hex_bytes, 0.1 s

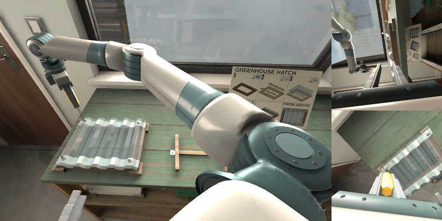R -413 464 527, 0 100 0, 62 0 -78, 28. L -293 574 169, 4 -1 100, 0 100 1, 40. Base. Head -45 44. Camera 642, 0 70 72, 100 0 0

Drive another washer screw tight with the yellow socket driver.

8008008007FE7FA554FFF800800800800800800AF7800800800800800
